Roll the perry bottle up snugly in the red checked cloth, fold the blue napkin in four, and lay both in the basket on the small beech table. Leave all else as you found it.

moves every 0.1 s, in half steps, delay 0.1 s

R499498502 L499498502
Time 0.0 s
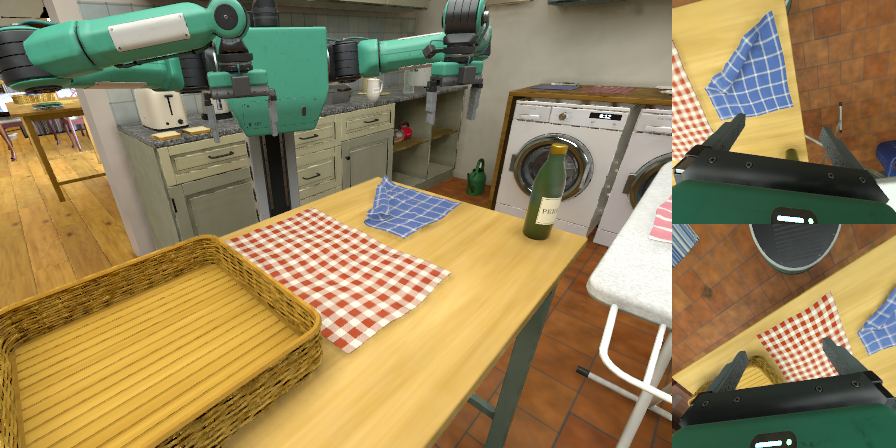C527 R452541431500600500592500538110e361500421 L570541461500600500592500538110e606500546

B501497502
B505489508
B511479517
R493502496 B516468524
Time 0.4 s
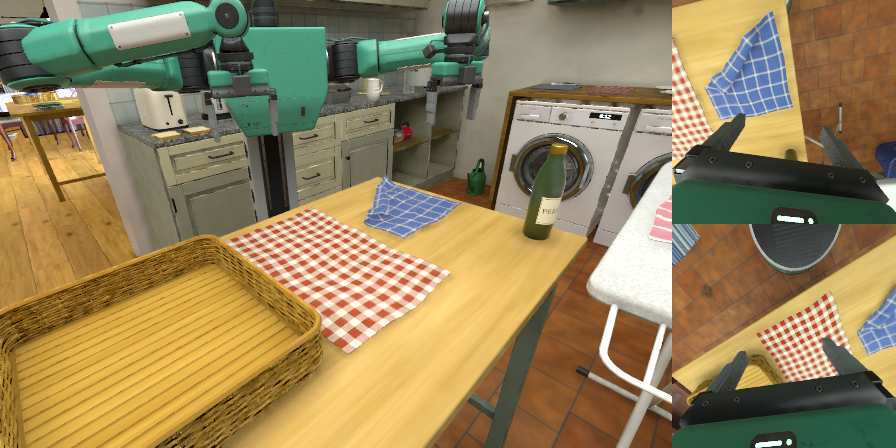C527 R453540429500600500592500540110e361500418 L570541462500600500592501540110e604500547

B521459530
B525452536
B528448541
L499498502 B529445544
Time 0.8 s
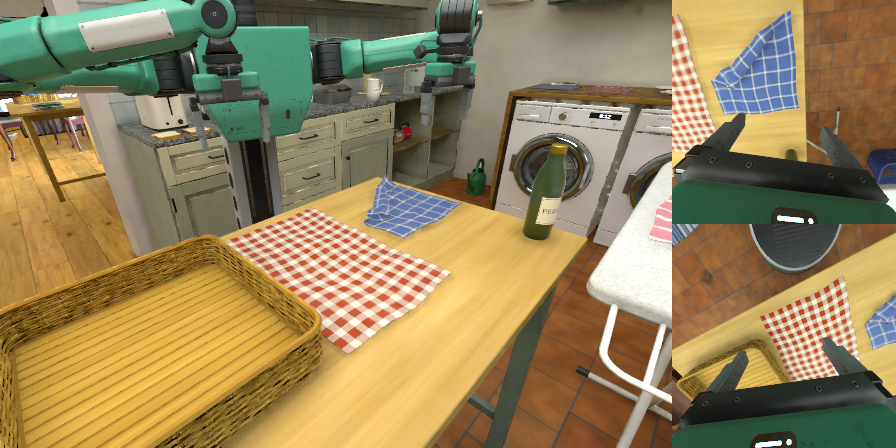C527 R451541411500600500587500550110e362500389 L564541457500600500587500550110e588500546

B530443545
B529444543
B528446541
B526451538
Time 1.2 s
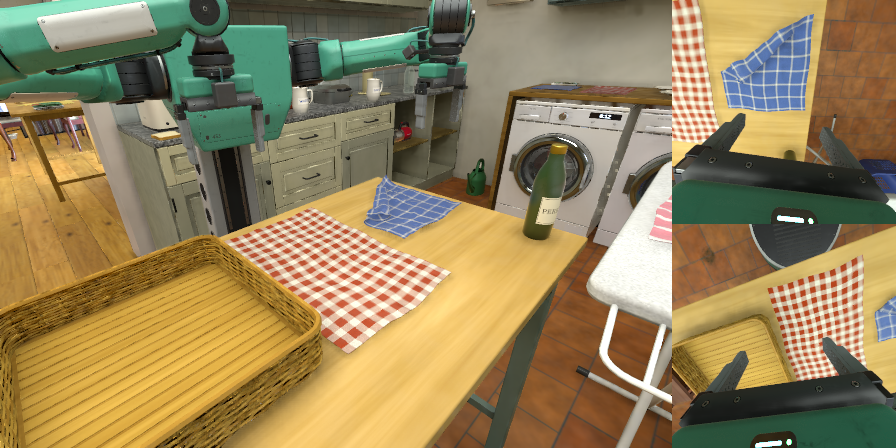C527 R452541394500600501580500560110e366500366 L559541453500600500580500560110e575500545

B522458533
B517466526
B512475519
B507486511
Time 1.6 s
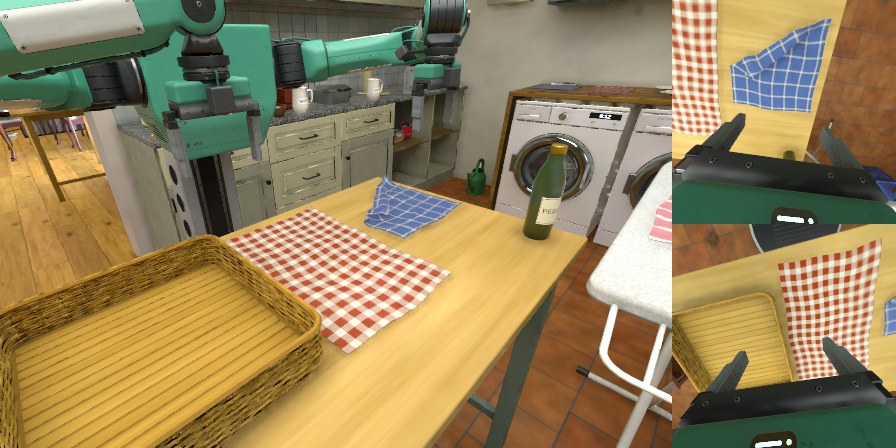C527 R455541379500600501574499568110e373500339 L556541449500600500574500568110e560500541

hold
hold
hold
hold
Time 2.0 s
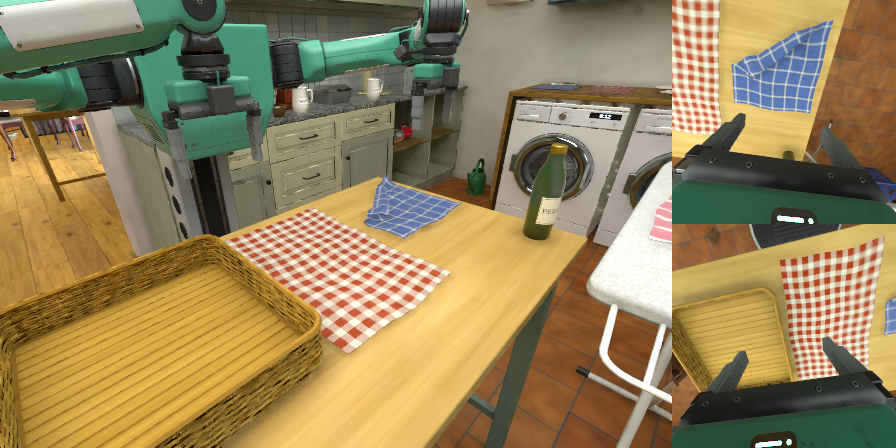C527 R456541379500600500573500568110e373500338 L556541449500600500573500568110e559500541

hold
hold
hold
hold
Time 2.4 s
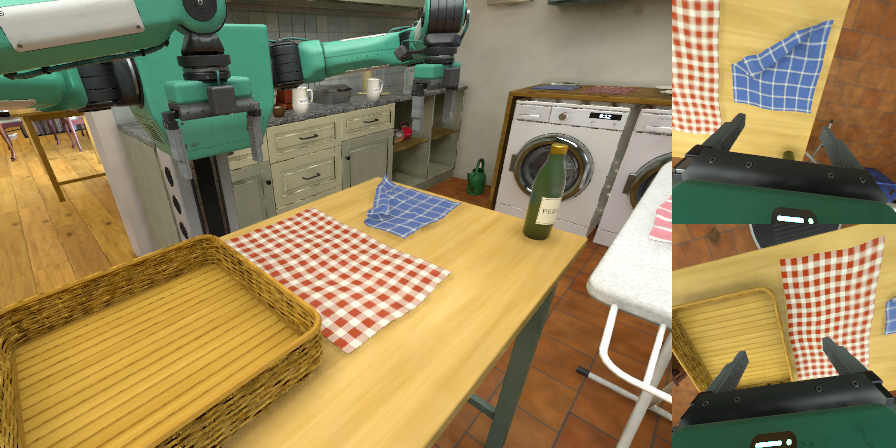C527 R456541379500600500573500568110e373500338 L556541449500600500573500568110e560500541

R494506508500512500460 L506502489509514498485
R489516515500526500460 L515504475519528497500
R486524518500534500470 L519506464524536497500
R485526522500540500500 L521508461526540495500
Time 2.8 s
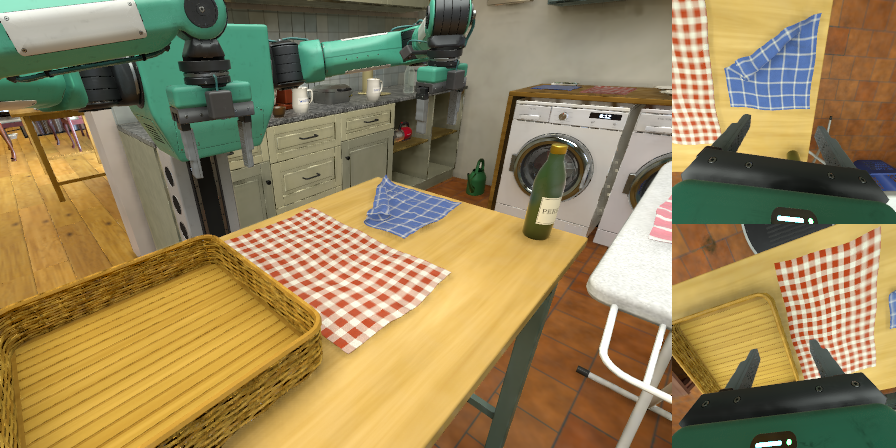C527 R455543381500600500581500558070e373501338 L558542445502600509582494557095e560499535

R482526525500544500500 L524508461527544494500e498468412
R482526528500544500500 L526506460530544494500e491450410
R483526526499542499500 L526504460530544494500e484444412
R483528523499542499500 L524506459527544494500e478446411
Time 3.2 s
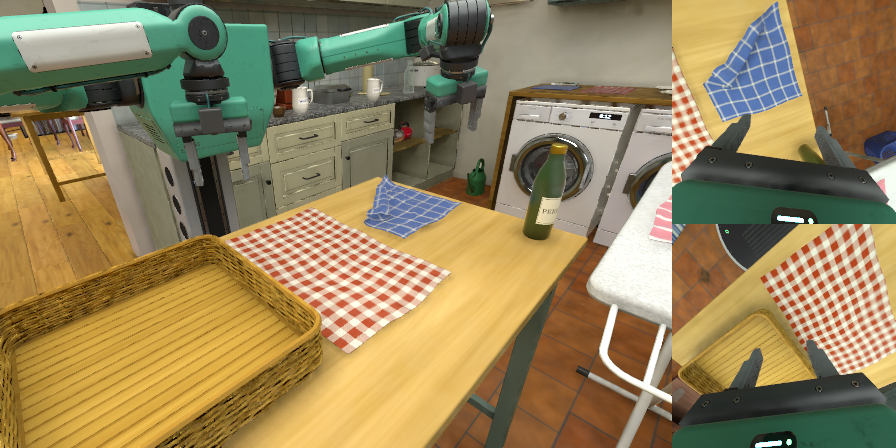C527 R451549386500600500596500529065e373503338 L564544436511595528595482525095e560493516

R482528525500544500500 L527506459527544494500e473448414
R483526526501544499500 L529504460527544494500e473466414
R483526526501542499500 L529504457527544494500e475490420
R483526526500544500500 L529506457529544496500e477504421
